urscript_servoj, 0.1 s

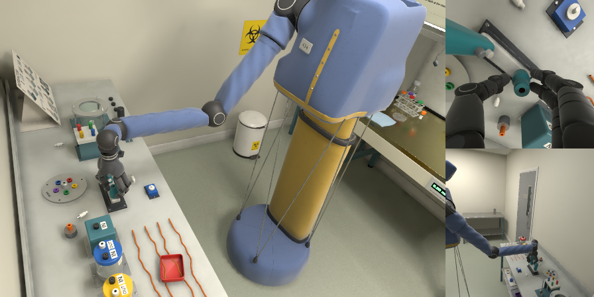R joints 37 -3 13 59 -57 -101 -73, 926 -205 82, -1 2 -100, -52 85 3, 38, tips 0 -31 176, 15 30 178, -15 30 178. Torso joints 927. Base. Camera 1231 767 1137, -52 -58 -62, -81 57 14
servoj([0.6541, -0.0534, 0.2293, 1.0313, -0.9987, -1.7639, -1.2816])
rq_move(191)
set_thumb([0.000, -0.031, 0.176])
set_index([0.015, 0.030, 0.178])
set_middle([-0.015, 0.030, 0.178])
set_torso([0.927])
set_base([0.000, 0.000, 0.0000])

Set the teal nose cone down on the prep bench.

servoj([0.6158, -0.0501, 0.1775, 1.0961, -0.7890, -1.7507, -1.0130])
rq_move(189)
set_thumb([0.000, -0.032, 0.176])
set_base([0.000, 0.000, -0.0003])
